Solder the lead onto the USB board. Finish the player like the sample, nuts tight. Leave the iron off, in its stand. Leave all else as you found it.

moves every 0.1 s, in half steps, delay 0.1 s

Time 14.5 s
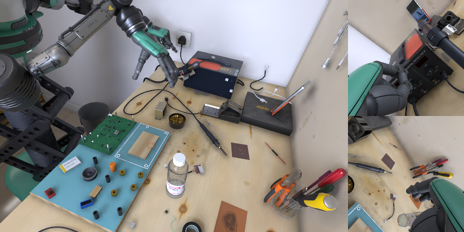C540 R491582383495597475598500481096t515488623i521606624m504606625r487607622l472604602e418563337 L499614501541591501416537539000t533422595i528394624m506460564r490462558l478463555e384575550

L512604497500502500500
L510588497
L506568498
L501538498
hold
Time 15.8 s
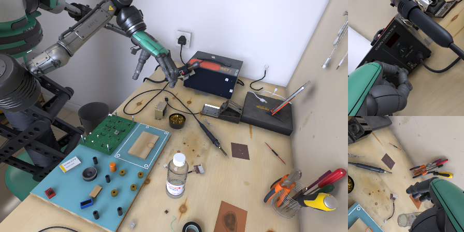C540 R491582383495597475598500481096t515488623i521606624m504606625r487607622l472604602e418563337 L501634500541591501416537540000t533422595i528394624m506460564r490462558l478463555e386584545

hold
L504500499
L520506490
L539514483
L548516478502502499500
L546516479
L529508486
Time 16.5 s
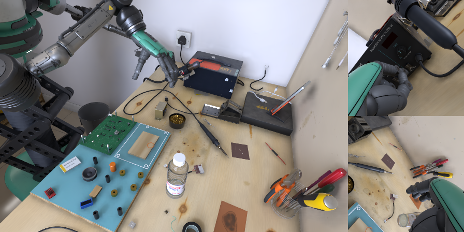C540 R491582383495597475598500481096t515488623i521606624m504606625r487607622l472604602e418563337 L509636497541591501416537541000t533422595i528394624m506460564r490462558l478463555e393587538

L511502495
hold
hold
hold
hold
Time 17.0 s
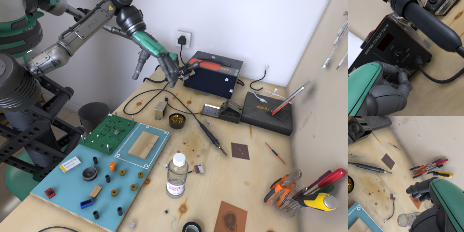C540 R491582383495597475598500481096t515488623i521606624m504606625r487607622l472604602e418563337 L511637496541591501416537541000t533422595i528394624m506460564r490462558l478463555e395587537

L500500500
L500502500
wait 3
L502498499
L506498498
L509498495
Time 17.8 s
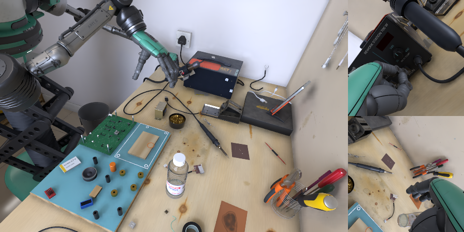C540 R491582383495597475598500481096t515488623i521606624m504606625r487607622l472604602e418563337 L512637496541591502416537541000t533422595i528394624m506460564r490462558l478463555e395588537

L511500495
L511500495
L511500495i501496498
L511498495i501495497
L513498494i501493496
